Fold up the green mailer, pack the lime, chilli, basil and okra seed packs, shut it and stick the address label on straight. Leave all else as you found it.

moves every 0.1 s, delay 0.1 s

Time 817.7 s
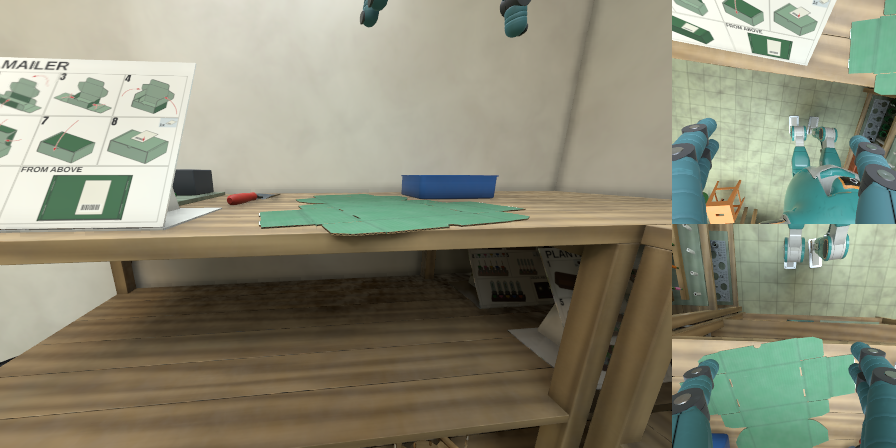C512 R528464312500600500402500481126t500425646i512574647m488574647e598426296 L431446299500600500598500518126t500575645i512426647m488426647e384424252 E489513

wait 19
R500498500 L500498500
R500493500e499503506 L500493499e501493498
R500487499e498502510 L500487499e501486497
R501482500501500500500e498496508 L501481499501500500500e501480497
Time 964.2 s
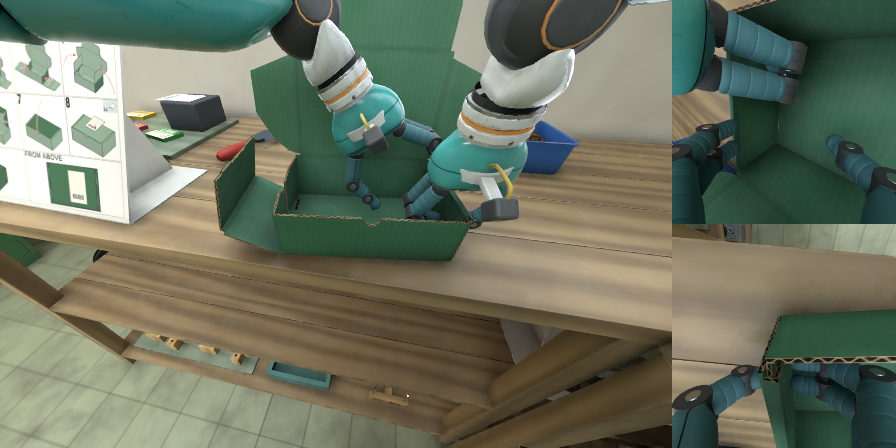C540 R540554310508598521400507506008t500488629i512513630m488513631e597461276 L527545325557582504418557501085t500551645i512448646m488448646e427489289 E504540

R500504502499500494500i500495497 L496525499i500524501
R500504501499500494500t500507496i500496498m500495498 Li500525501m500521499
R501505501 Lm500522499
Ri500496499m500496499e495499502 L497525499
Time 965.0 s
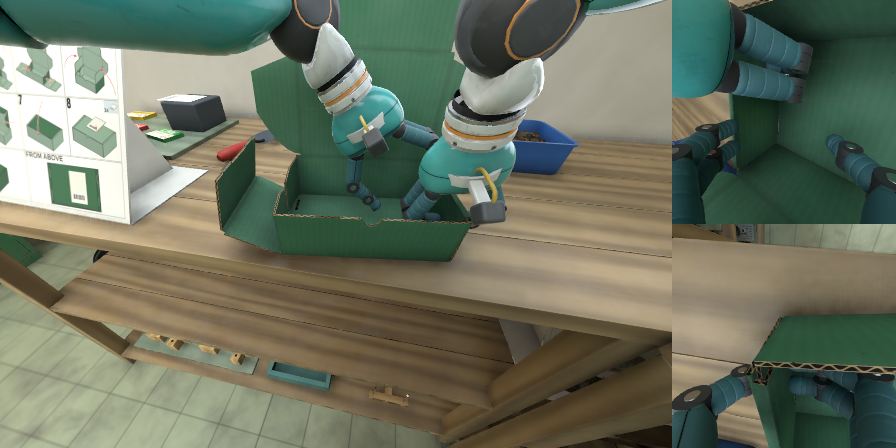C540 R540555310516597520401515506006t500488628i512511629m488511629e592460279 L527545325558582504418558501085t500551645i512448646m488448646e428489289 E504540

Lm500524499
hold
R501504501500500500500t500506497i500497499m500497499 Li500528501
R501502501500500502500t500502499i500499500m500499500 L496526499
R500500502500500505500t500499500i500501500m500501500 Lm500525499
R500498502500500508500t500498500i500502500m500502500 L496527499i500529501
R500498502500500508500
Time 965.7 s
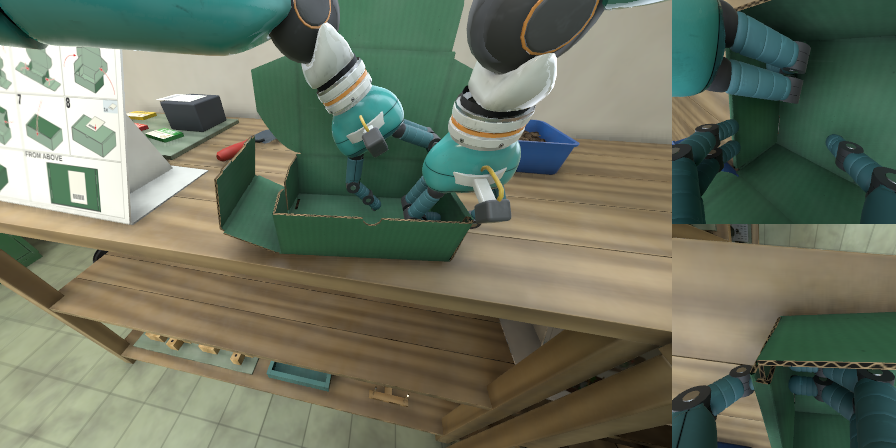C540 R540555310511597520401510506008t500486629i512511629m488511630e594460278 L527545325558581504419558501085t500551645i512448646m488448646e427489289 E504540

R501499502500500505500 L495528499i500530501m500526499
R501500502
Rt500501499 Li500531501m500527499
Rt500501500i500498501m500498501 Li500532501
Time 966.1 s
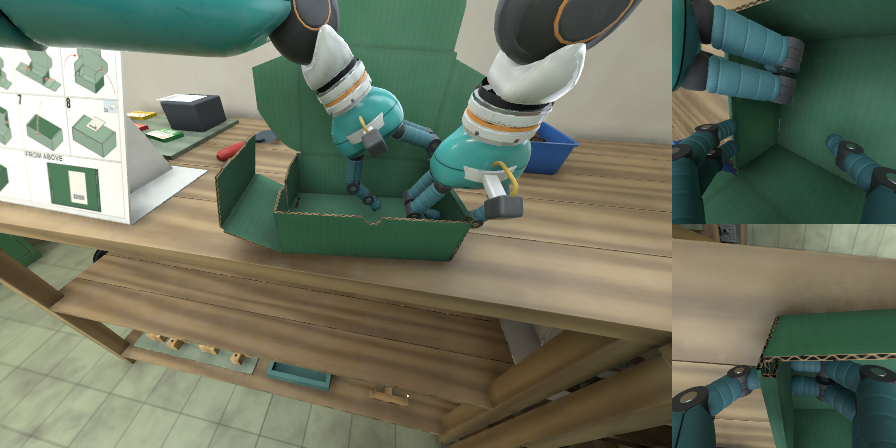C540 R540554310505598521400504505011t500485629i512513629m488513630e598460275 L527545325558581504419558501086t500551645i512447646m488448647e427490289 E504540

Rt500504499i500499500m500499500 Lm500528498
Rt500508496i500496498m500495498 Li500533500m500529498
Rt500512493i500493496m500492496
Rm500493496 Li500534500m500529498
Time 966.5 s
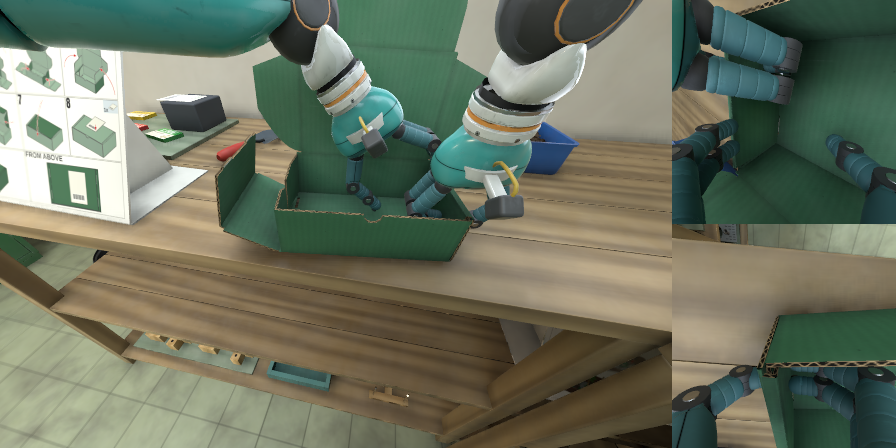C540 R540554310505598521400504506007t500487629i512511629m488511629e598460275 L527545325558581504419558501086t500551645i512447647m488448647e427490289 E504540

R499502502500500498500t500507496i500496499m500496498 Li500534499m500530498
R500503502500500496500t500507497i500497499 Li500534499
R500504502499500495500t500506497 Li500534499
R501506502499500494500m500497499 Lm500529497
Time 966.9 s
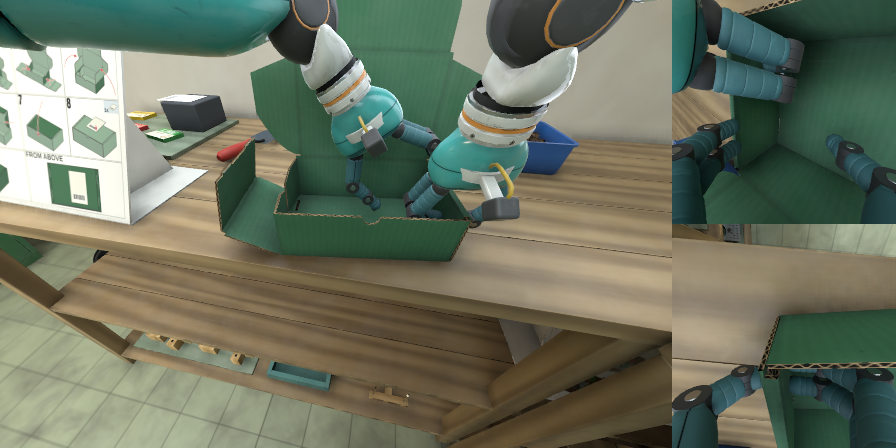C540 R540554310508597521400507505006t500488629i512510629m488510629e597460276 L527545325558581504419558501084t500551645i512449647m488450647e427490289 E504540

R501507502499500494500t500505497i500498499
R501507502499500494500t500505498i500498500
hold
Rt500506498i500497500
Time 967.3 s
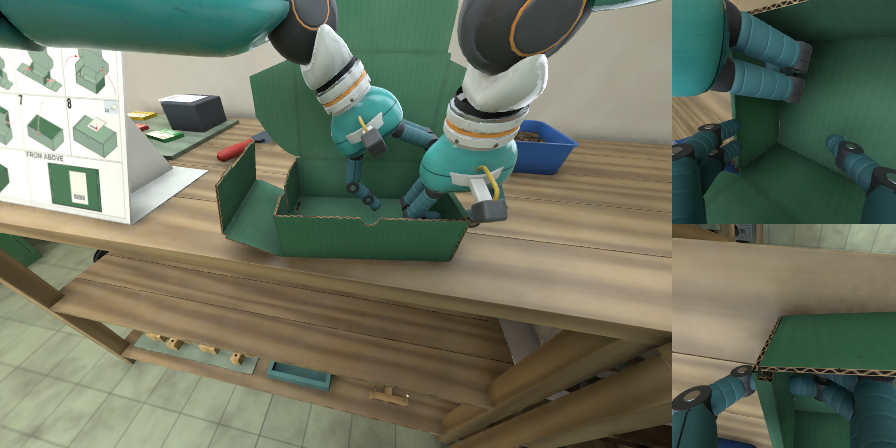C540 R540555310516597521401515505006t500487628i512510629m488510629e592460278 L527545325559581504419559501083t500551645i512450646m488450647e427490289 E504540

R502506501t500507497i500496499m500496499 Li500533498
R501502503 L501502503500500500500
Lm500527498
R501502502500500500500 Li500528498m500501500
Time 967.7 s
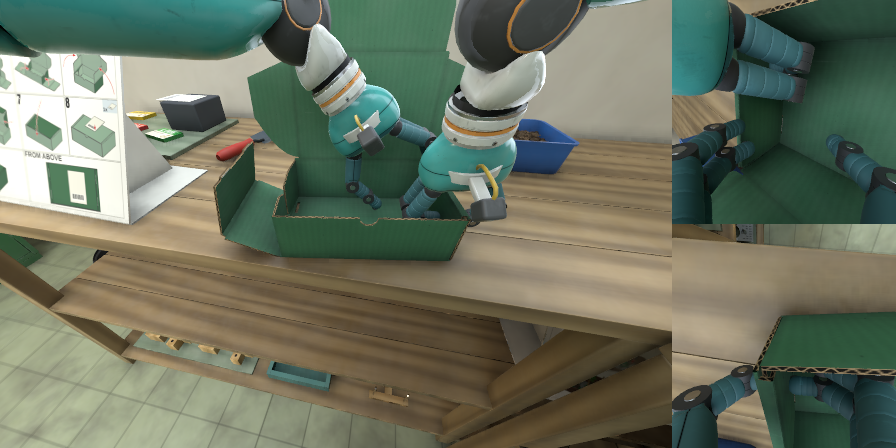C540 R540554310516597520401515505006t500488628i512511629m488511629e592460278 L527544325562578503422562501066t500551645i512465647m488470645e425490288 E504540

R501502500 Li500487501m500480502
Li500473502m500477502
Rt500505498i500495497m500495497 Li500473501m500483501
Rt500504498i500496497 Li500483499m500491500
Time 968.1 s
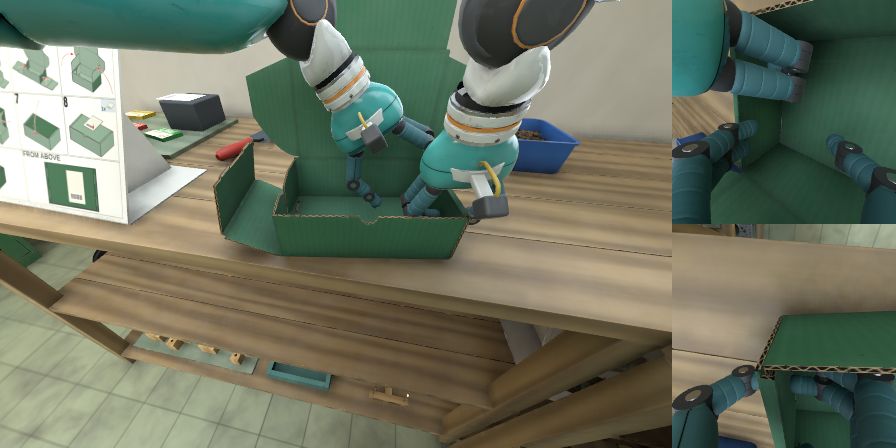C540 R540554310516597521401515505006t500488628i512511630m488511630e592460278 L527544325559580504419559502071t500551645i512467647m488459647e426490288 E504540

Rt500503499i500496498m500496498 Lm500494499
Ri500497498m500497498 Li500493499m500497499
Rt500505498i500495498m500496498 L499498497t500493499i500504496m500505500
Rt500510494i500491495m500492495 L493481492t500488492i500512488m500512492
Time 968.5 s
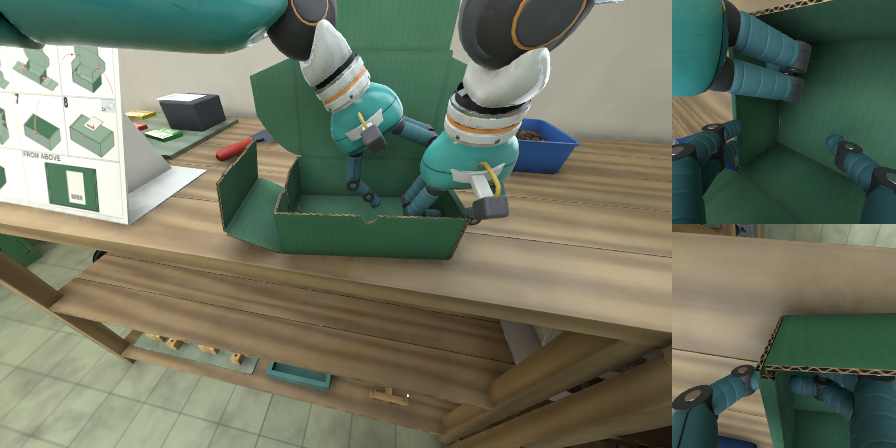C540 R540554310516597521401515505006t500488629i512511630m488511630e592460278 L527544325559581504419559501083t500551645i512452647m488450646e427489288 E504540

Rt500514491i500488493m500488493 L484464489t500487489i500513488m500513491
Rt500514491 L471462489500499498500t500490488i500512487m500513485
R500504499t500514491i500487492 L460470490500499496500t500491490i500504493m500507492e454484489
L452480492500499495500i500504496m500504493
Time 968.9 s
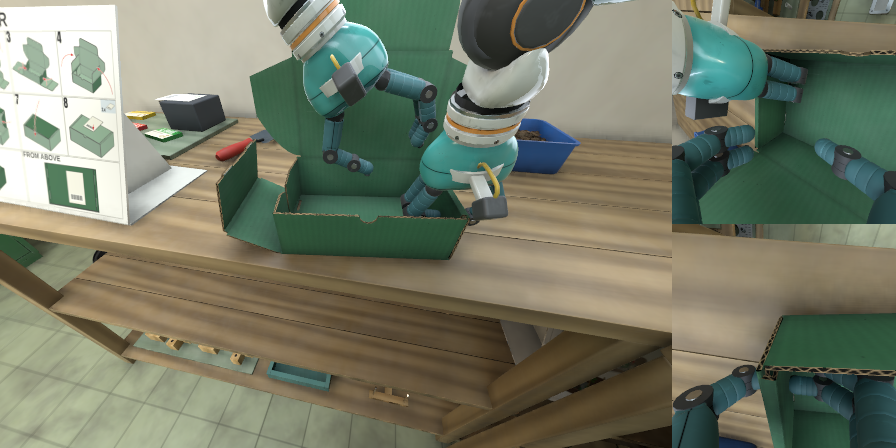C540 R540554310515597521401515505005t500489628i512511630m488511630e592460278 L518530321560580506420560501052t500536634i512468633m488466635e417483287 E504540

Rm500488493 L449484494501499494500t500496498i500499500m500499500
L448487495501499493500t500498506i500504499m500503499
L448487496501499493500t500506506i500501500m500502499
L447490496501499494500t500500498
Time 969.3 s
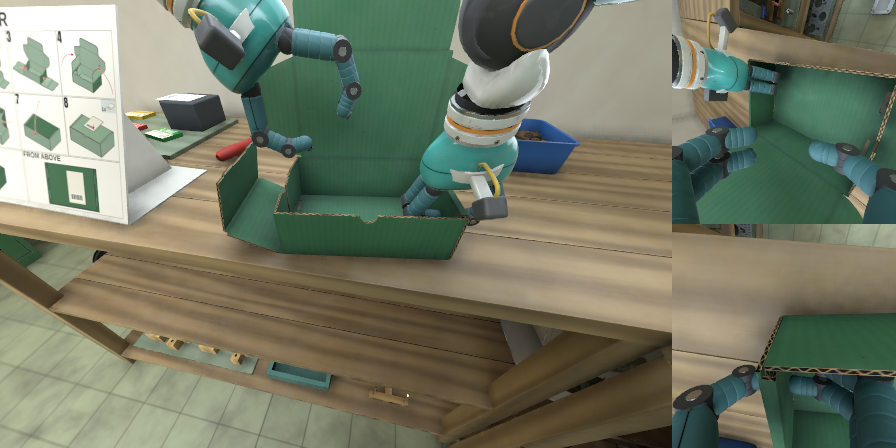C540 R540554310515597521401514505005t500489628i512511629m488511629e592460278 L496522319567573509426567501045t500531633i512470631m488468632e395479277 E504540

L448493497501499494500t500496495i500504499m500503498
L446498498501498493500t500487492i500509497m500508497e463493460
L448504498501498493500t500500499i500501500m500502500
L453517499502499493500t500503500i500497501m500498501
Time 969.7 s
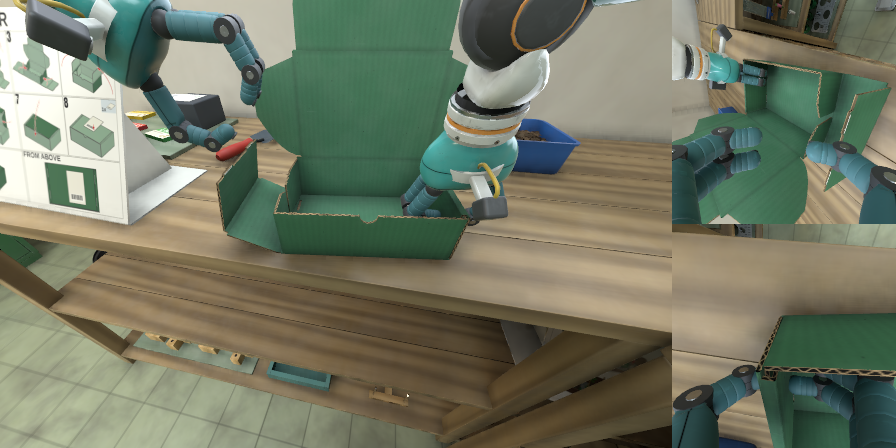C540 R540554310515597521401514505005t500489628i512511629m488511629e592460278 L473519317574567512433574501034t500526629i512475629m488474629e377477261 E504540

L461531499502499493500i500494502
L475543499502499493500
L488549499502498494500
L500552499e507533495
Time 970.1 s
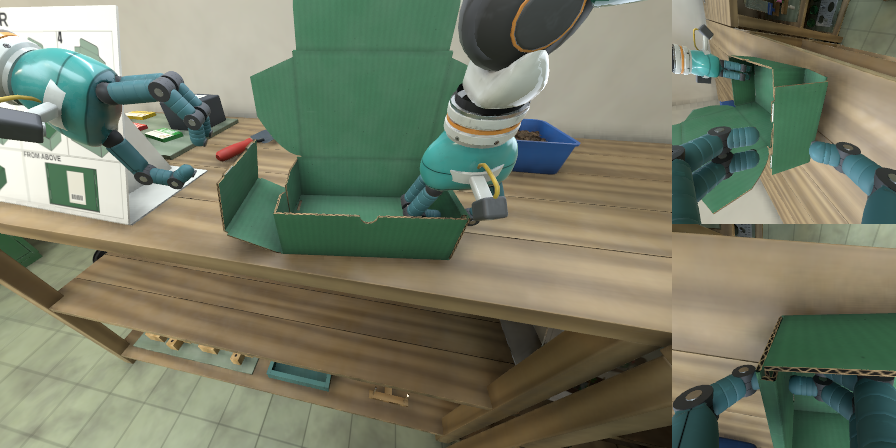C540 R540554310515597521401514505005t500489628i512511629m488511629e592460278 L459530317579559515440580502043t500531630i512471631m488471631e370483248 E504540

L506547499500500499500e511528501
L506530499e508517502
L502510500
hold
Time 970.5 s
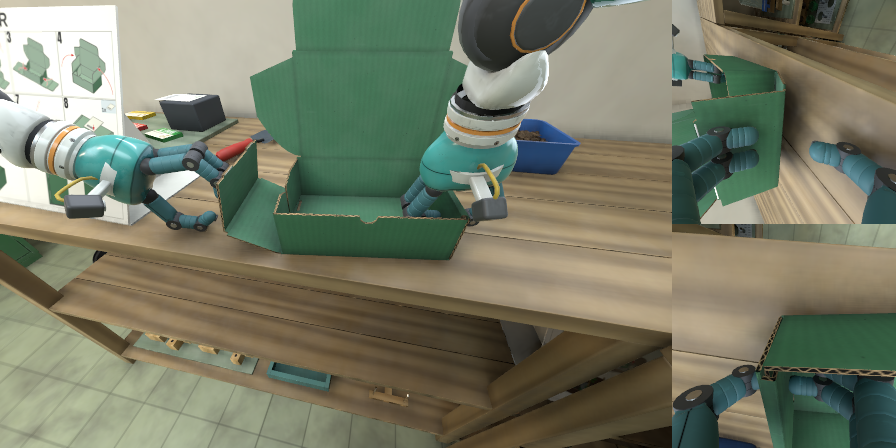C540 R540554310515597521401514505005t500489628i512511629m488511629e592460277 L460549317581556516443582502043t500531630i512470631m488470631e373495247 E504540

hold
hold
L502501500
L512501501500499499500
L523501502
